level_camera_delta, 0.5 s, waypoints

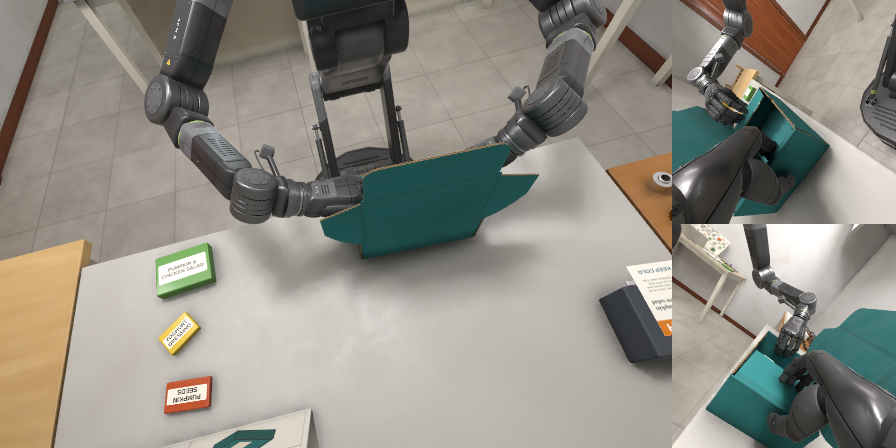R -25 582 353, 38 92 8, 90 -39 17, 46, tips 15 17 124, 21 77 125, 4 80 126, -13 78 122, -28 79 109. L 187 625 398, -6 97 -25, 100 5 -2, 3, tips 15 -37 124, 19 -56 125, 5 -54 125, -12 -52 122, -27 -52 109. Base. Camera 1467, -11 87 48, 99 12 0

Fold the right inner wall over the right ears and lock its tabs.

R504516502492499543498t500500500i500500500m500495499r500500500l500500500 L500500500500500500497t500471486i501516493m500509495r500504498l500500500 B500500500
